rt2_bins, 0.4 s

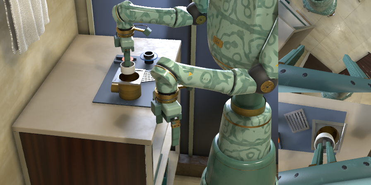R 347 -334 152, 0 -1 -100, 21 98 -1, 10. L 387 143 164, 0 0 -100, 0 100 0, 110. Base. Camera 837 1184 1048, -28 -79 -55, -93 36 -4

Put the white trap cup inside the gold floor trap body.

0 128 136 128 128 128 128 255 128 128 128 128 128 128 0 128 128 128
